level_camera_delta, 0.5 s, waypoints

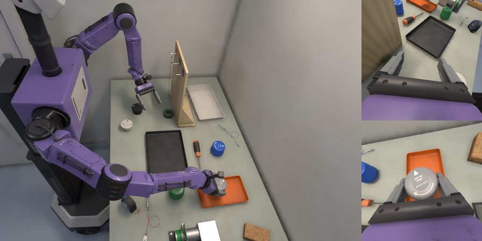R 293 983 467, 72 67 19, 25 0 -97, 74. L -58 938 911, 50 54 -68, -80 0 -59, 88. Base. Camera 1864, 8 75 65, 99 -11 0

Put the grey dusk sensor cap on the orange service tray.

R499541500500500500490 L500500500 B500500500
